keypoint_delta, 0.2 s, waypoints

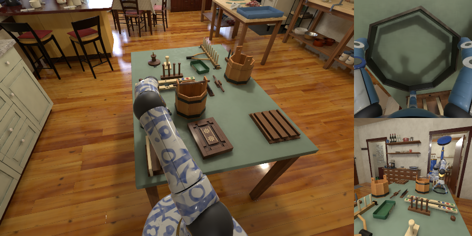R -125 711 668, -1 100 1, 83 1 -56, 142, tips 0 -95 138, 83 47 138, -82 48 138. Base. Camera 730, 0 72 69, 100 0 0

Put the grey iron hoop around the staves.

R503458497496493507493505504t500530509i456475512m543475511 B500500500
